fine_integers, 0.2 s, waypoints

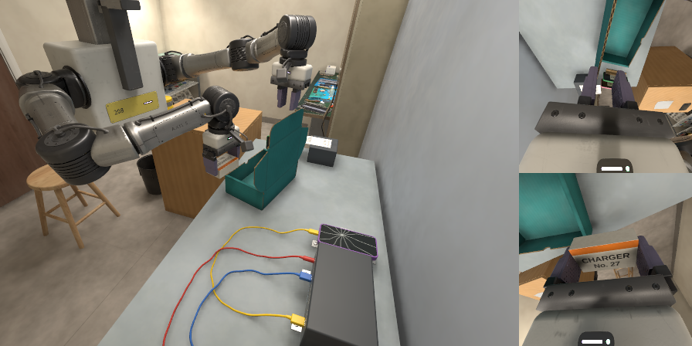R 556 -66 959, 0 0 -100, -4 -100 0, 85. L 666 96 1114, 0 0 -100, -100 -2 0, 26. Base. Camera 938 -526 1336, -40 72 -57, 85 52 5
55609,-6646,95889,31367,-668,6,8455,66606,9629,111387,22401,-22007,-11,2603,0,0,0

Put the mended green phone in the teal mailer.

55564,-6559,95887,31373,-667,0,8200,63465,12592,110987,24493,-19651,-9,3103,7,-7,-1
